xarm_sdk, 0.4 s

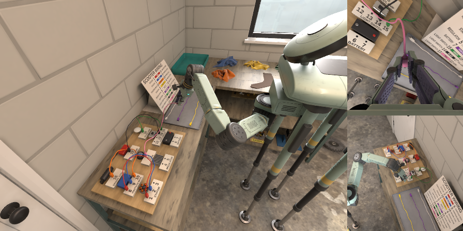R 707 27 225, 40 -11 -91, 50 -81 32, 12. Base. Camera 439 808 812, 28 -71 -64, -94 -33 -5
arm.set_servo_cartesian([706.7, 27.4, 225.0, 160.8, -15.4, 36.7])
arm.set_gripper_position(87)
base.move(0.0, 0.0, 0.0)

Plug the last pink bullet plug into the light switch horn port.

arm.set_servo_cartesian([725.5, 90.8, 252.2, 157.9, -30.2, 27.2])
arm.set_gripper_position(51)
base.move(0.0, 0.1, 0.0)
